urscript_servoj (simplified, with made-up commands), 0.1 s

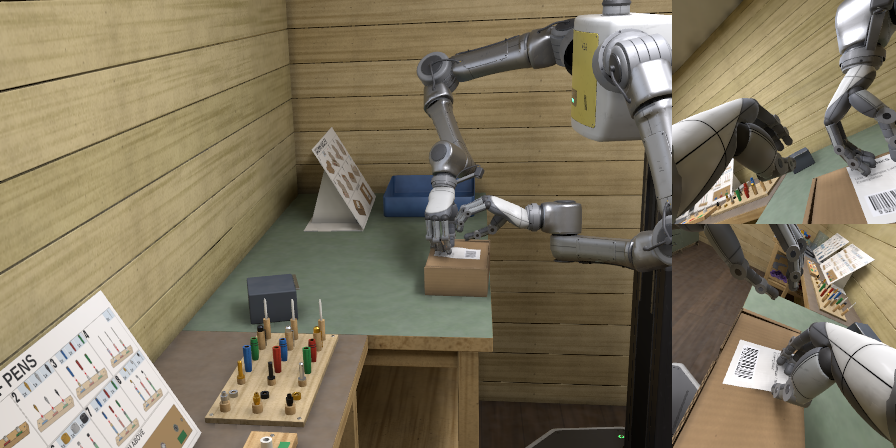R joints 72 41 -117 115 15 -27 74, 448 -7 89, -12 -1 -99, 43 90 -6, 25, tips 15 30 134, 25 76 136, 6 67 133, -11 66 130. L joints -10 34 -57 114 -88 -56 108, 421 113 165, 80 -10 -59, -60 -5 -80, 19, tips 16 -33 134, 25 -68 135, 6 -68 135, -11 -69 131. Torso joints 914. Base. Camera 648 1961 720, 4 -96 -27, -100 -3 -5
right: servoj([1.2575, 0.7097, -2.0391, 2.0119, 0.2569, -0.4795, 1.2831])
right: rq_move(193)
right: set_thumb([0.015, 0.030, 0.134])
right: set_index([0.025, 0.076, 0.136])
right: set_middle([0.006, 0.067, 0.133])
right: set_ring([-0.011, 0.066, 0.130])
left: servoj([-0.1679, 0.5861, -0.9967, 1.9826, -1.5400, -0.9768, 1.8903])
left: rq_move(209)
left: set_thumb([0.016, -0.033, 0.134])
left: set_index([0.025, -0.068, 0.135])
left: set_middle([0.006, -0.068, 0.135])
left: set_ring([-0.011, -0.069, 0.131])
set_torso([0.914])
set_base([0.000, 0.000, 0.0000])

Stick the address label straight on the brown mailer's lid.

right: servoj([1.3123, 0.7508, -2.0467, 2.0823, 0.2881, -0.4934, 1.2831])
right: rq_move(150)
right: set_thumb([0.014, 0.021, 0.134])
right: set_index([0.024, 0.081, 0.136])
right: set_middle([0.006, 0.080, 0.135])
right: set_ring([-0.011, 0.076, 0.131])
left: servoj([-0.1699, 0.5874, -0.9974, 1.9851, -1.5422, -0.9778, 1.8906])
left: rq_move(166)
left: set_thumb([0.014, -0.024, 0.134])
left: set_index([0.025, -0.077, 0.135])
left: set_middle([0.006, -0.077, 0.135])
left: set_ring([-0.011, -0.078, 0.131])
